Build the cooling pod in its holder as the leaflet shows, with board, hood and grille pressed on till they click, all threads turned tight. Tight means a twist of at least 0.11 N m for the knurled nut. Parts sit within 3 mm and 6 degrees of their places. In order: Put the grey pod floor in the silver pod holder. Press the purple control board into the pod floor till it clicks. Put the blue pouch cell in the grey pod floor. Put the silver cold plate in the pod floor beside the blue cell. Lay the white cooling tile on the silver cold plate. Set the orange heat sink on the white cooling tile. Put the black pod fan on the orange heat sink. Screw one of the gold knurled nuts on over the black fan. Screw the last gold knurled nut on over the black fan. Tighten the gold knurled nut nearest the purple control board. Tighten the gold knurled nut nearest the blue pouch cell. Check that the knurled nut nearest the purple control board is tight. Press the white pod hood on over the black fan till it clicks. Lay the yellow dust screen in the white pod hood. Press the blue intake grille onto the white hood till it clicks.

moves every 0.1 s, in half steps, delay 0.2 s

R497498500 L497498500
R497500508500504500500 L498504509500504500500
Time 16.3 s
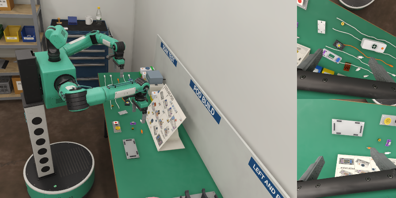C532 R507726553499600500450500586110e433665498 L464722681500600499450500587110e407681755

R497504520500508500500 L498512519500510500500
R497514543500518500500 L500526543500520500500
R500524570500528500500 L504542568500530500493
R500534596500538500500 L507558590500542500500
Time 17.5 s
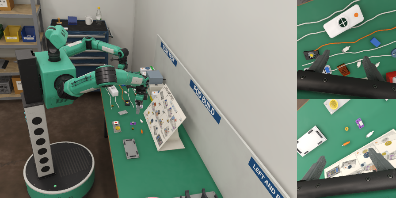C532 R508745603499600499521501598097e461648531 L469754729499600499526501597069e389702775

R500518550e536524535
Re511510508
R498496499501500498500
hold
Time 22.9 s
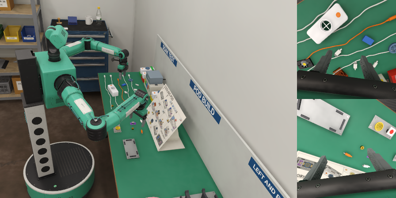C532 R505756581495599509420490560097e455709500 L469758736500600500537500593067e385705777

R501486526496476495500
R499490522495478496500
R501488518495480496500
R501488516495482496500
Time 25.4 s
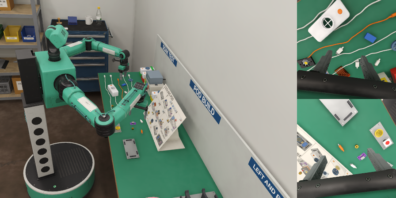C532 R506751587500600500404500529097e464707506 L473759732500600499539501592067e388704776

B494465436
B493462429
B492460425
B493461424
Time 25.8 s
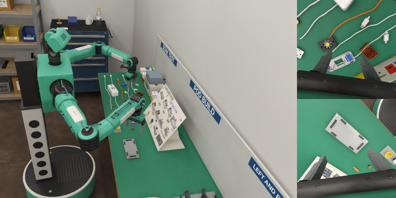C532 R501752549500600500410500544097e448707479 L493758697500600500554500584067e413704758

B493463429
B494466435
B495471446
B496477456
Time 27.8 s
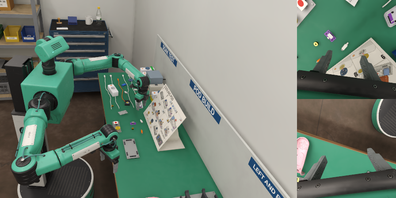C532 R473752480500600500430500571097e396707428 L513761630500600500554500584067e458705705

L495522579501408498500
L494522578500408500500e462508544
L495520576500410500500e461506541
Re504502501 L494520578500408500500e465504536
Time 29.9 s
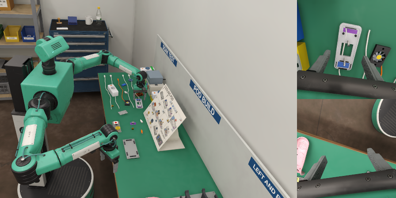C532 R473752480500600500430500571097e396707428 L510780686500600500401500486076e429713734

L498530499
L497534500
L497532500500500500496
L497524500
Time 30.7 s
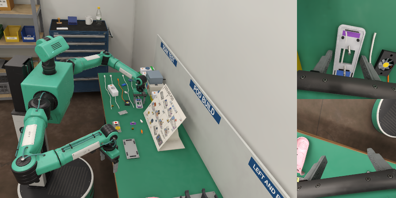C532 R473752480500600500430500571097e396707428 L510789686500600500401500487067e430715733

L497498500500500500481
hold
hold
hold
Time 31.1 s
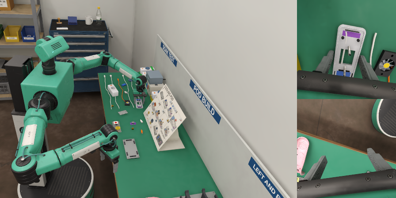C532 R473752480500600500430500571097e396707428 L510790686500600500401500487055e430716733

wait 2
L498482496500500500490
L497464488
L497442465501498498500
L495434441
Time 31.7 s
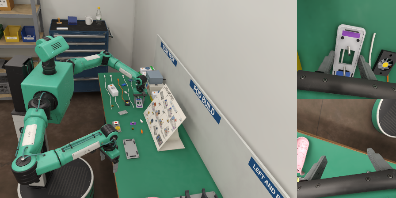C532 R474752480500600500430500571097e396707428 L510788685500600500401500487055e430715733

L492452411500498500500
L490476387
L487492375500496500500e562498449
L486496369
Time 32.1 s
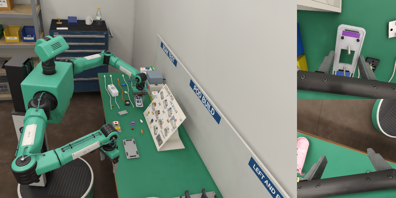C532 R473752480500600500430500571097e396707428 L509777671500600500401500486055e434712730

L487498365498496499500
L488498368
L487498365498496499500
L486498369
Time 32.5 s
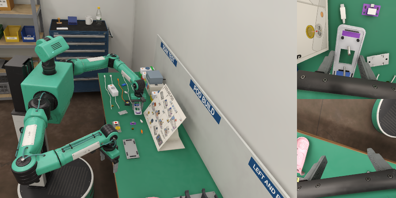C532 R473752480500600500430500571097e396707428 L506777643500600500401500483055e447713719

L488498368500496500500e562506402
L488498370e556502400
L487498365498498499500
L488498368498496499500
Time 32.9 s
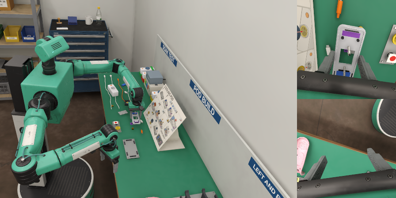C532 R474752480500600500430500571097e396707428 L504776614500600501402500481055e460715701

L488498370
L488498370498498499500
L488498370498496499500
L488500373
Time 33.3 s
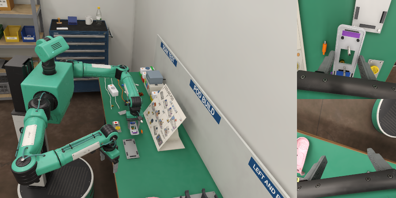C532 R473752480500600500430500571097e396707428 L502777585500600501402500479055e470716677

L487510385498498499500
L490522407498498499500
L494532438
L496532462
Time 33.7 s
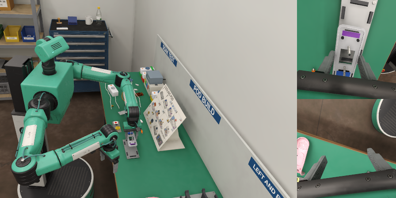C532 R473752480500600500430500571097e396707428 L499778560500600500403500476055e474717652

L496520485
hold
L499498502
hold
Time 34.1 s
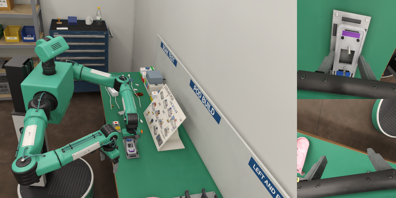C532 R474752480500600500430500571097e396707428 L499784552500600500403500476055e473721642

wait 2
L500498500
L502498497
L504500495
L502502497
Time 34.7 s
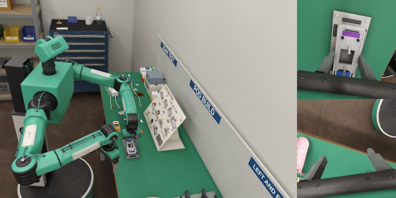C532 R473752480500600500430500571097e396707428 L499784552500600500403500476055e473721642

L500506500
L499506502
L498508503
L498506503
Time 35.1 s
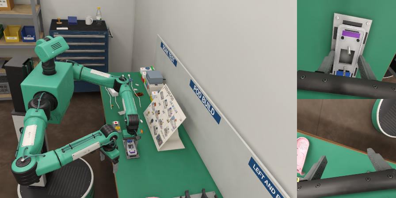C532 R473752480500600500430500571097e396707428 L500785551500600500403500476055e473721641

L499506502
L499506502
L499506502
L498506503
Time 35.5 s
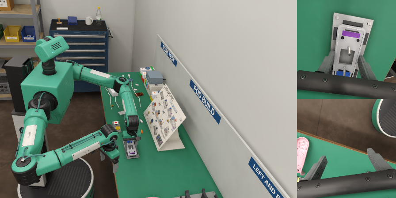C532 R473752480500600500430500571097e396707428 L500787551500600500403500476055e473722641

L498506503
hold
L499498502
hold
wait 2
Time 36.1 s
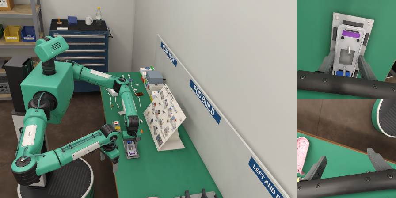C532 R473752480500600500430500571097e396707428 L500788551500600500403500476055e472723641

hold
hold
L499498502500500500514
hold
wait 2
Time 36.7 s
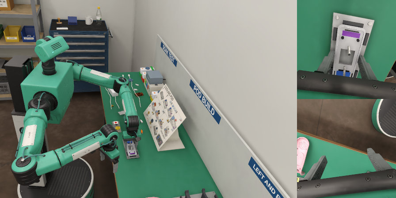C532 R473752480500600500430500571097e396707428 L500787551500600500403500476067e472723641

hold
L498486503
L498466506
L497450520500498500500
L493446540500496500500
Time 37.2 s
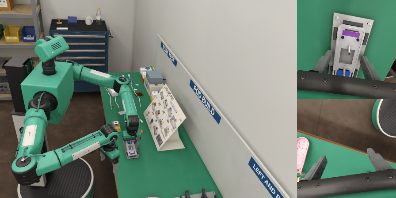C532 R474752480500600500430500571097e396707428 L500786551500600500403500476069e473722641

L488458572500494500500
L485478599500492500500
L482494622499490502500
L479500630499490502500
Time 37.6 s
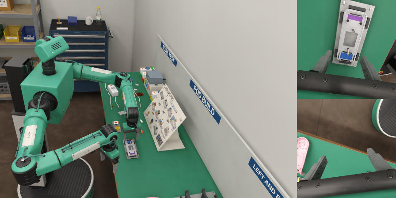C532 R473752480500600500430500571097e396707428 L499777562500600500404500473069e474717650

L479500637500488500500
L478500639502488501500
L479500637502488501500
L479500637500488500500
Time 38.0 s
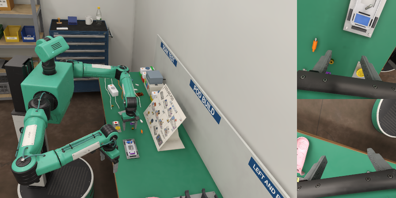C532 R473752480500600500430500571097e396707428 L495776589501600499406500465069e470717677

L479500637500488500500
L479500640500488503497
L480500638500488503500
L480500635502488501500
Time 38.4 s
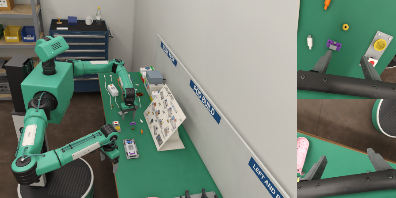C532 R473752480500600500430500571097e396707428 L491777618501600499410500457067e459716703

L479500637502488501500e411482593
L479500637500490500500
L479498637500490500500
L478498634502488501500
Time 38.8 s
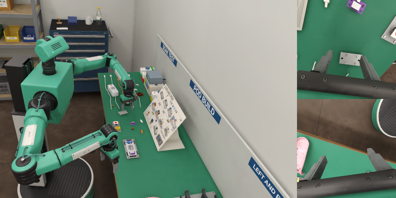C532 R473752480500600500430500571097e396707428 L487777647500600500414499449066e441714724

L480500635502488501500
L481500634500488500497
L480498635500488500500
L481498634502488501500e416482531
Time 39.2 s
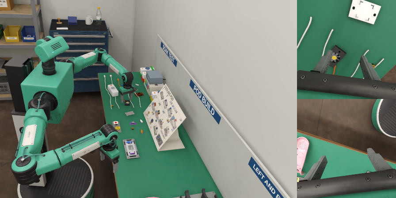C532 R473752480500600500430500571097e396707428 L483777676500600499418499442066e419712740

L480500635503488500500
L480500635501488498500
L480500635500488500500
L482498637500488500500
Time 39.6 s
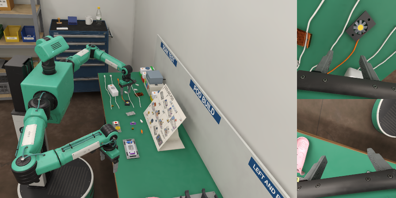C532 R473752480500600500430500571097e396707428 L479777704500600500424500436063e399709747

L481498634502490501500
L480498633502488501500
L481498621500490500500
L485498606501490498500
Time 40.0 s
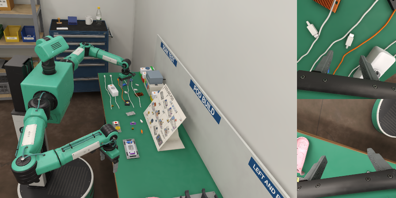C532 R473752480500600500430500571097e396707428 L475777733499600499429499429063e385707750

L488502579
L491506551503496500500
L495506526
L498502509500498500500
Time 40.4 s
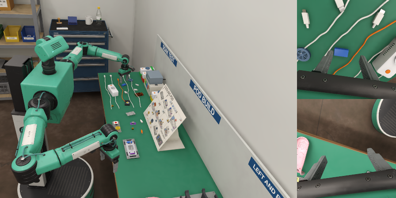C532 R473752480500600500430500571097e396707428 L473778754500600499433499425063e380706750

hold
hold
hold
hold
hold
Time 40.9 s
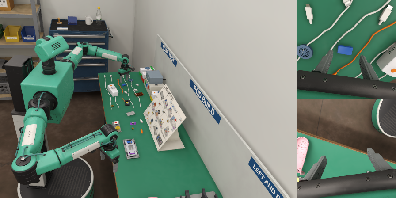C532 R473752480500600500430500571097e397707428 L472779756500600499434499424063e380706750

L500496497
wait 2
R499500502 L497498500500500500497
R500500513500498500500 L499502504
R504504528500494500500 L500510507500498500497
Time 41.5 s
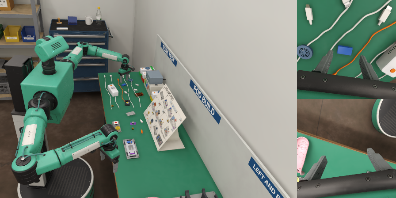C532 R473752480500600500430500571097e396707428 L473778756500600499434499425063e380706750

R509510554500488500500 L499522504
R514514581500482500500 L499530502
R519518610500476500500 L497534500
R523520625500474500496 L497532500501500498495
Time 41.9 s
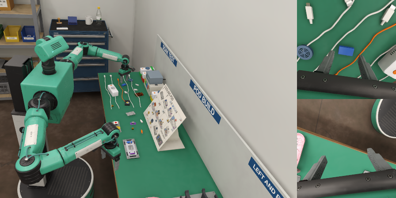C532 R475753486500600500427500568097e401708429 L473781757500600499435499424057e381706750

R522522633500472500500e613516556 L497524500
R522524633500472500487e613514566 L498514499500500500500
R522522630501472498500e607518574
R524522631501472498477e606518585 L498500499500500500487
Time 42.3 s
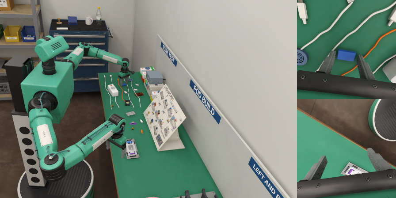C532 R479757512499600500415500553097e423711438 L473788757500600500435500424052e382707750

R524522631501472498500e601518595
R522524633501472498480e595516603
R521522631502472501500
R522522633502472501491 L498498499500500500496
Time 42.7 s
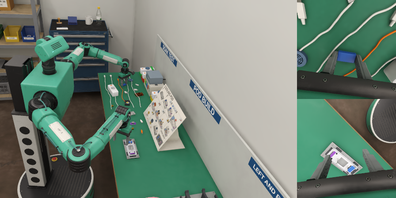C532 R484762540500600499406500534074e445715456 L473789757500600500435500424041e382707750

R524522631501472498500
R522522630501472498490
R524524631501472498500e552510627
R524524631501472498495e542506627
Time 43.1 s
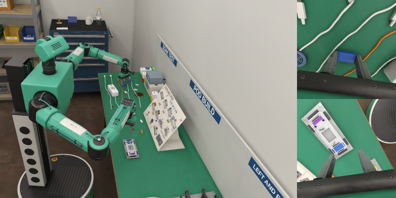C532 R489767568499600499401499514055e462718479 L473789757500600499435499424041e382707750

R523522628501472498500e532506627
R523522625501474498500
R521518611501476498500
R517516593503480500500
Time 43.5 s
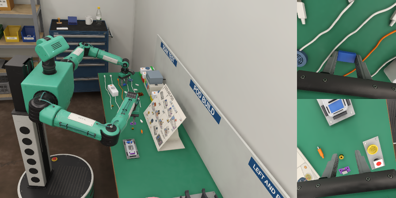C532 R494773597499600499400499493040e471720507 L473789757500600499435499424041e382707750

R513516565503486500500
R508514536501492498500
R504508515 L498498496
hold
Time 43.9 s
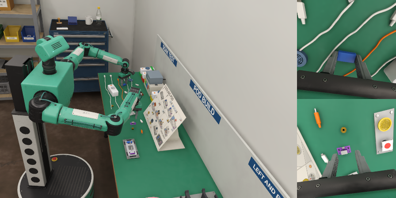C532 R498777618499600499402499479040e472722527 L473789757500600499435499424041e382707750

hold
hold
hold
L498498499
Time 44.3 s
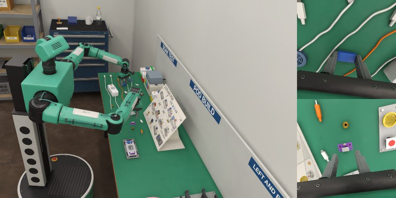C532 R498778620500600500403500477040e472722530 L473789757500600500435499424041e382707750

R499500494
hold
hold
hold
R500502503500498500497
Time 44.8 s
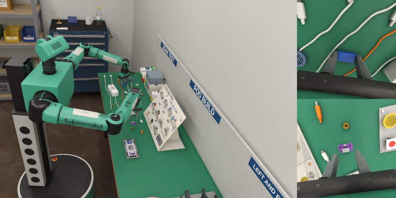C532 R499778619500600500403500477040e472722529 L473789757500600499435499424041e382707750

R502510504500498500495
R500522503
R500530500500500500497
R498534499
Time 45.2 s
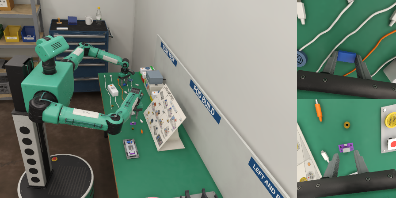C532 R499780620500600500403500476035e472723530 L473789757500600499435499424041e382707750

R500534497e496512502
R498526496
R498514496
R498506499
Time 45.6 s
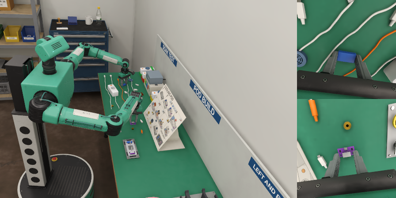C532 R499787620500600500403500476032e471726531 L473789757500600499435499424041e382707750

R498500499501500498497
hold
hold
hold
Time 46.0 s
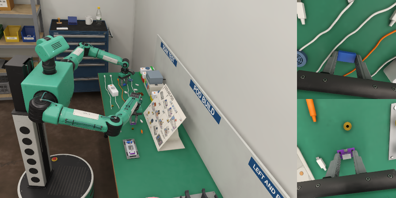C532 R499789620500600500403500476029e471727531 L473789757500600499435499424041e382707750

R498498499500500500483
hold
hold
hold
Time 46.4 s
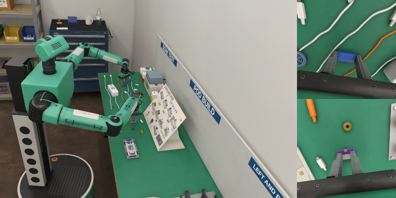C532 R499789620500600500403500476019e471727531 L473789757500600499435499424041e382707750

hold
R498498499500500500490
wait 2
R498486496
R498472493
R500448477
R500430457
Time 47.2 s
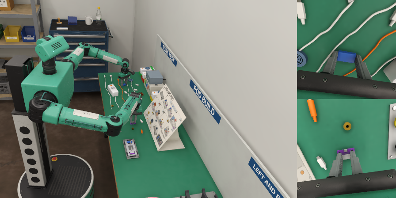C532 R499787620500600500403500476019e471727531 L473789757500600499435499424041e382707750

R503426427
R502438401e499470409
R504460380e491476390
R504478370
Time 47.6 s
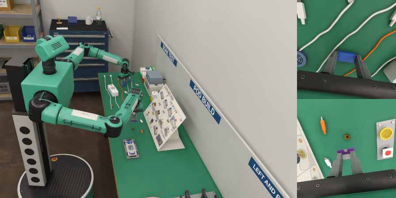C532 R500774609501600500403501476019e472721521 L473789757500600499435499424041e382707750

R504492365499498502500
R504496362
R504498362e458498390
R504498365500500500500e453494397
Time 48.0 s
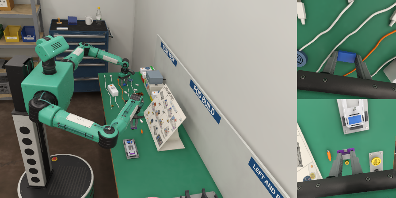C532 R501770581500600500403500475019e469718497 L473789757500600499435499424041e382707750

R504498370e450490404
R502500378
R502506398
R501518423
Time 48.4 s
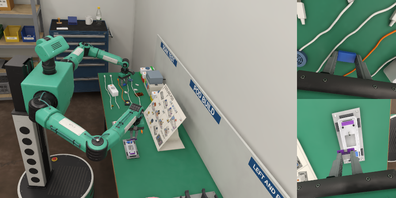C532 R502770554500600500403500475019e459717474 L473789757500600500435499424041e382707750

R502534454
R501548476
R499542492
R498530496
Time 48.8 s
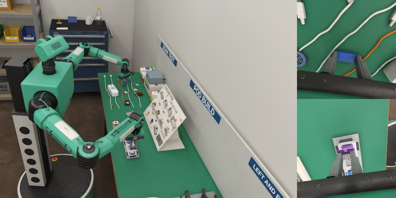C532 R503775540500600500403500475019e451718462 L473789757500600499435499424041e383707750

R498514499
hold
hold
hold
